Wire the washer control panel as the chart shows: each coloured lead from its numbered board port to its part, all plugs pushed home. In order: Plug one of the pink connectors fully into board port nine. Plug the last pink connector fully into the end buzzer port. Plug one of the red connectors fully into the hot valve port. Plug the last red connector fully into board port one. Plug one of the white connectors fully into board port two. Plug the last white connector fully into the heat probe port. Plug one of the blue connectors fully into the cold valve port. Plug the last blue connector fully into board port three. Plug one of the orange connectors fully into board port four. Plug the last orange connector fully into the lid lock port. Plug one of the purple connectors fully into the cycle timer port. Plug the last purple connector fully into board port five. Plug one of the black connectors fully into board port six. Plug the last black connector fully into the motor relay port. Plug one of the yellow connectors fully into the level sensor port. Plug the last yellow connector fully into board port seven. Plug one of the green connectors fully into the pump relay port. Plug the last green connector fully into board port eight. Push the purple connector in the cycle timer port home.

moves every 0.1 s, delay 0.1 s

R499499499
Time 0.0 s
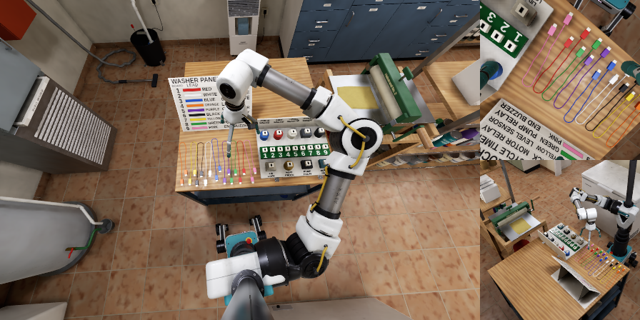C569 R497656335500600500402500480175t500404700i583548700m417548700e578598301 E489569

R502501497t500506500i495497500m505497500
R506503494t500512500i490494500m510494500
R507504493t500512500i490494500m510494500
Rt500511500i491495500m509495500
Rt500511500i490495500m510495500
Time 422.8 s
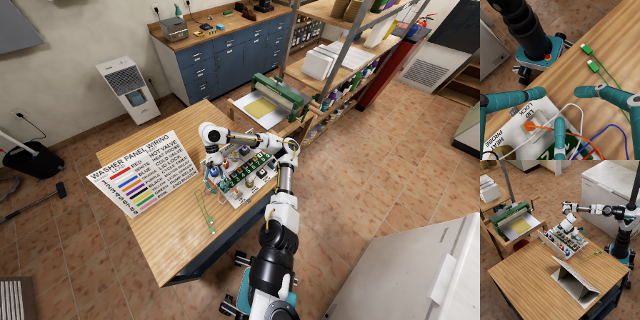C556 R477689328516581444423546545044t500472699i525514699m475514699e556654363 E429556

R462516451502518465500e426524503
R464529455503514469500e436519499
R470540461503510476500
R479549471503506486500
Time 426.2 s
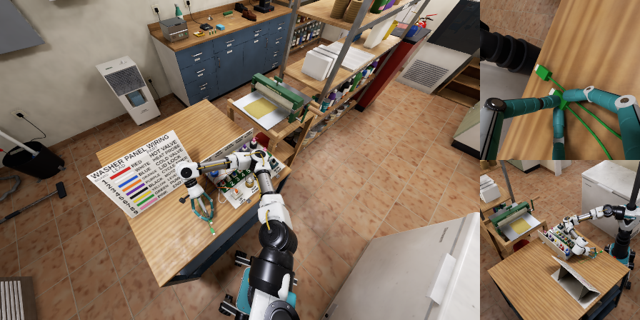C556 R462722304538571440462571560007t500495697i513503698m490504698e525676363 E429556

hold
R502489499
R503476501500500501500
R508455506499499503500
R515439511498498505500
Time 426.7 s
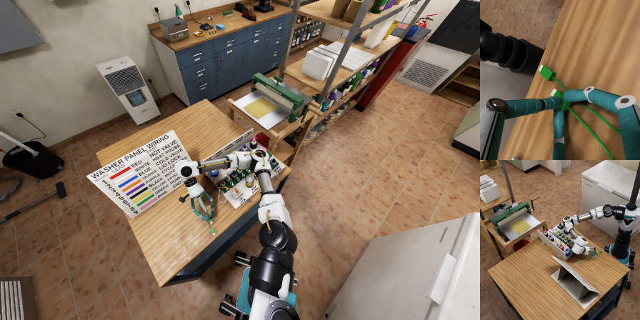C556 R462718304538571440462571560006t500497697i513504698m490504698e525675363 E429556

R523428518496497508500
R530426524495495512500
R539435532492491521500
R547449537490487529500
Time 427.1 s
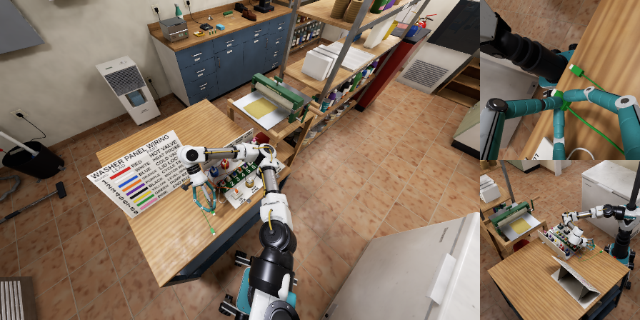C556 R469697310533572439453569555006t500497697i513504698m490504698e532667365 E429556

R553468541490483536500
R554482542492482540500
R553492542495480542500e593445469
R553496541498479543500e587452461
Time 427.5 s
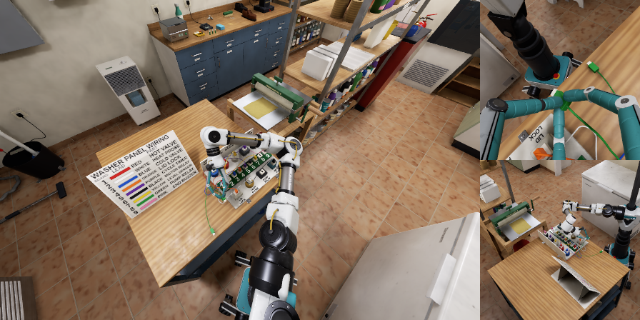C556 R483687323515574435422549538006t500497697i513504698m490504698e558652362 E429556

R553497541502478543500
R554498541505478542500
R554498542509478541500
R554499542512477540500
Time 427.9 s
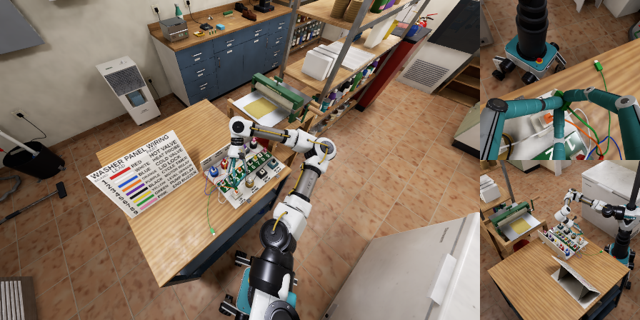C556 R498686337494577436402507518006t500497697i513504698m490504698e584638350 E429556

R554499541516476539500
R554499541519475537500e545521462
R555498541522475535500
R554499541524475533500
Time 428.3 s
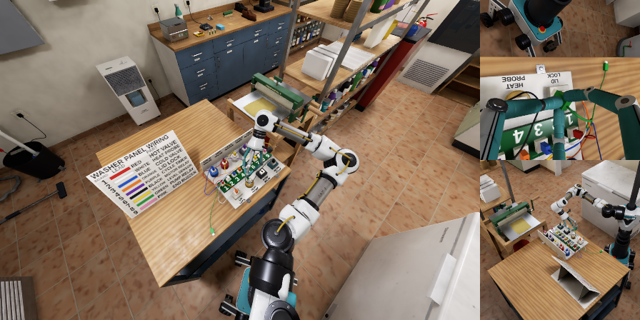C556 R513687351475580445407464490006t500497697i513504698m490504698e602638336 E429556

R554503541526474529500
R551509538526476525500
R541521531521481518500
R530532522514487511500
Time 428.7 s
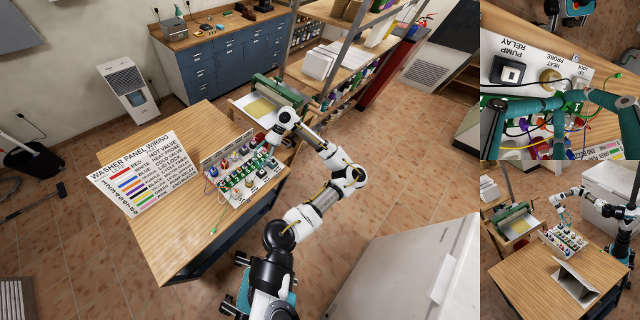C556 R528688366461582458430444456006t500497697i513504698m490504698e612648326 E429556

R518537513508493505500e505521493
R510535508504497502500
R506524503
hold
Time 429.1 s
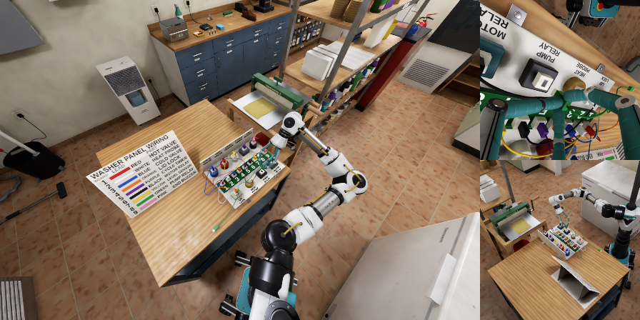C556 R534700371458583462438444445006t500497697i513504698m490504698e615656322 E429556

R501504499
hold
hold
hold
hold
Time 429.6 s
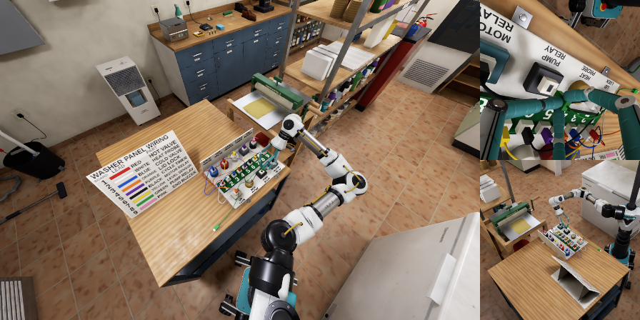C556 R535702371458583463438444445006t500497697i513504698m490504698e615657321 E429556

R500498499
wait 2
R500503501499500502500
R501508502498500504500
R501510502497500505500
R500508500
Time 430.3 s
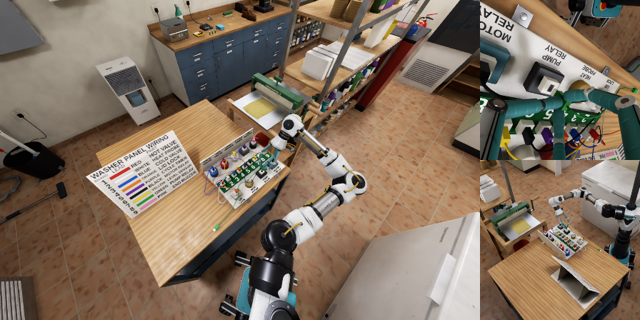C556 R534703372457582462439443445006t500497697i513504698m490504698e615657322 E429556

R499505498
R499503498499500501500
R500503498499500502500
R501503499
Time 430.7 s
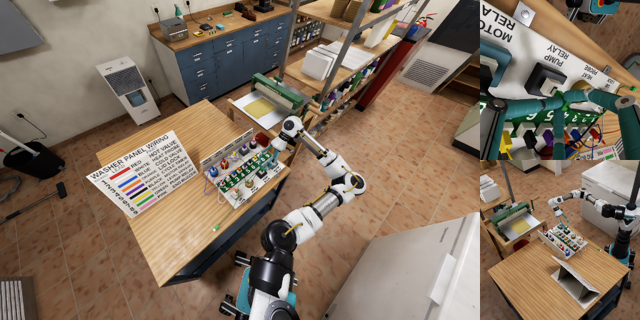C556 R534705372455580460441440447006t500497697i513504698m490504698e615659322 E429556

hold
hold
hold
Rt500489504i489495497m511494496
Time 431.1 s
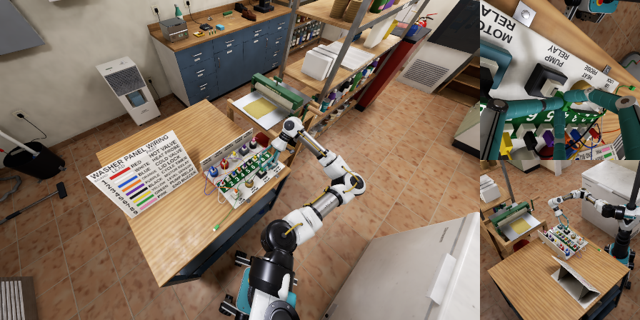C556 R534706372453579460442438447005t500498696i513505698m490505698e615659322 E429556

hold
Rt500489503
Rt500494501i488497496m511496496
Rt500501500
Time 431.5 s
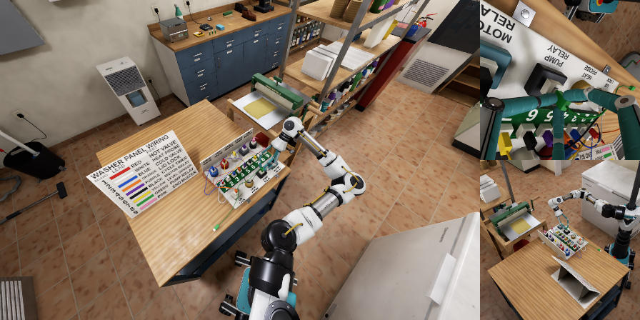C556 R534706372453579460442438447012t500488700i513503698m489504698e615659322 E429556

Rt500503499
hold
hold
hold
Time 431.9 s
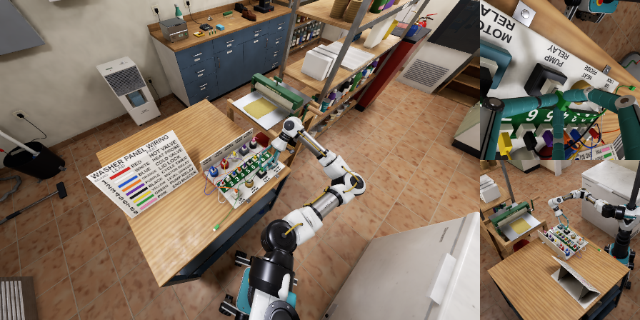C556 R534706372453579460442438447010t500491699i513503698m489504698e615659322 E429556

R499501498
R498501497
hold
hold
Rt500501500
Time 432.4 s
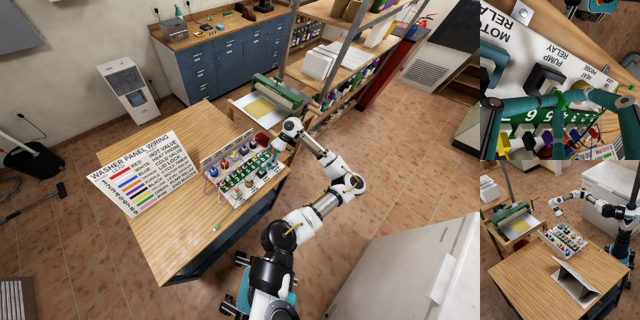C556 R534706372453579460442438447010t500490699i513503698m489504698e615659322 E429556

hold
hold
Ri475490489m524490489
R500501499500500500500i475491489m525489489
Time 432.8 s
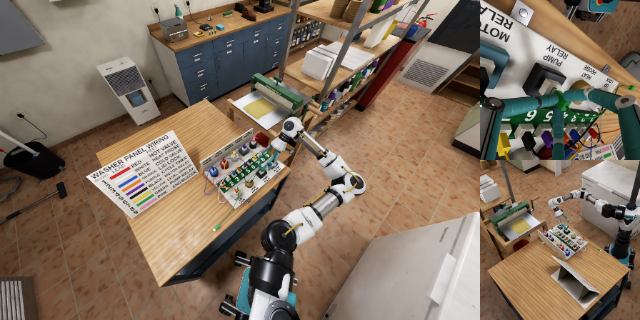C556 R534706372453579459442438447010t500491699i513503698m489504698e615659322 E429556

Rm524490489
Ri476494491m524492490
Rt500503500m525493490
Rt500504500
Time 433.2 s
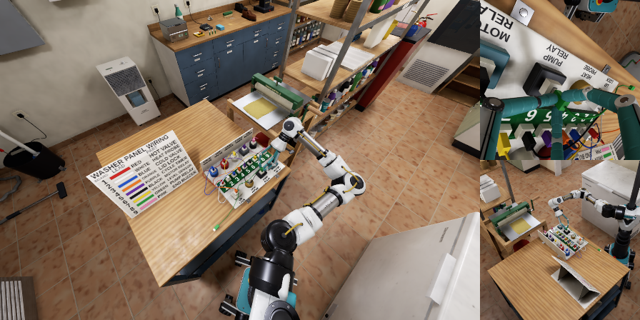C556 R534706372453579459442438447009t500490699i512502697m489501698e615659322 E429556

hold
hold
Rt500501499
Rt500501498
hold
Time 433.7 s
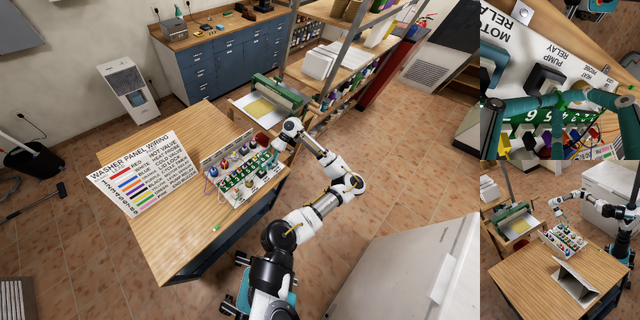C556 R534706372453579459442438447009t500490700i512502697m489502698e615659322 E429556

Rt500502498
Rt500503498
Rt500504499
hold
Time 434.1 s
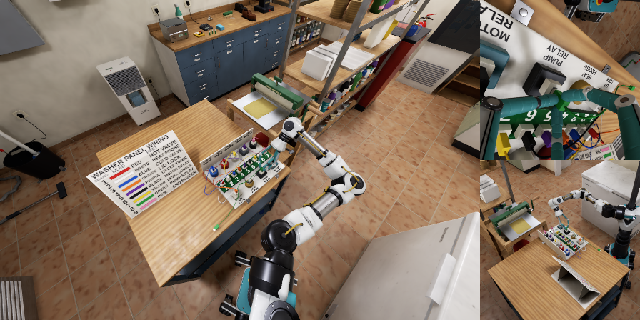C556 R533706372453579459442438447009t500491698i512502697m489501698e615659322 E429556

R502501499
R502502498
R502504498
R501505498
R500506498
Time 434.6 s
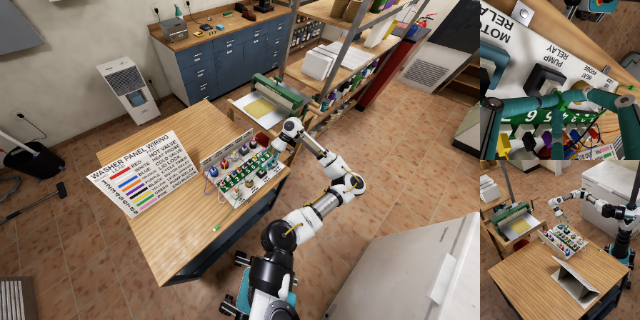C556 R534706372453579460442438447008t500492698i512502697m489502698e615659322 E429556

R500506498
Rt500499501
Rt500498502
Rt500497503
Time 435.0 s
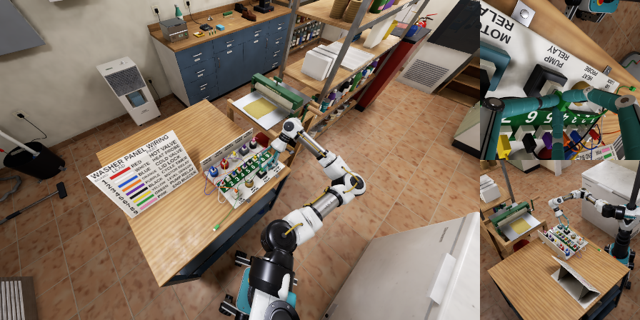C556 R534707372453579460442438447008t500492698i512502697m489503698e615660322 E429556

R501503499t500497503
R501501499
R500499499t500500499
hold
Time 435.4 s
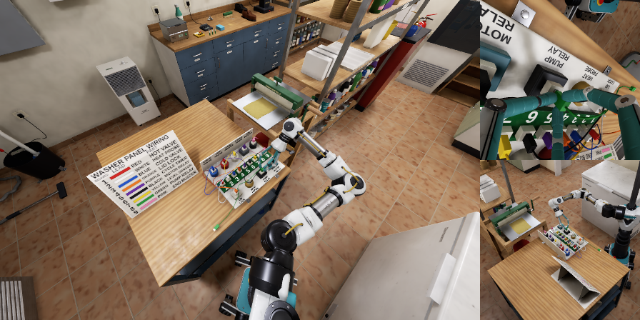C556 R534707372453579460442438447010t500489702i512502697m489502698e615660322 E429556

hold
hold
hold
Rt500486499i512507500m488507500
Rt500489498i513507499m487507499
